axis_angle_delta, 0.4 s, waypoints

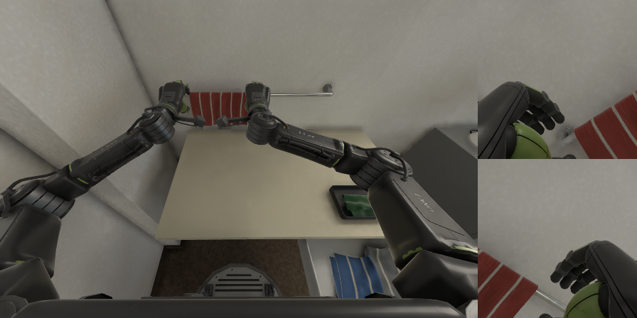R 640 -41 1063, 77 0 -64, 64 -1 77, 40, tips 15 19 124, 21 74 125, 4 74 125, -12 75 122, -28 76 109. L 642 190 1064, 77 0 -63, -63 0 -77, 39, tips 15 -20 125, 21 -74 125, 4 -74 126, -12 -74 122, -27 -77 109. Base. Head 0 49. Camera 101 1 1359, 66 0 -75, 0 -100 0

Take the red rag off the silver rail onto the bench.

right position: 10.2 0.4 -2.0; rotation: -0.05 0.28 -0.96 0.5; thumb: 0.0 0.0 0.0; index: 0.0 0.0 0.0; middle: 0.0 0.0 0.0; ring: 0.0 0.0 0.0; little: 0.0 0.0 0.0
left position: 10.3 0.1 -2.0; rotation: 0.03 0.16 -0.99 0.5; gripper: 3.9; thumb: 0.0 0.0 0.0; little: 0.0 0.0 0.0
base: 0.0 0.0 0.0
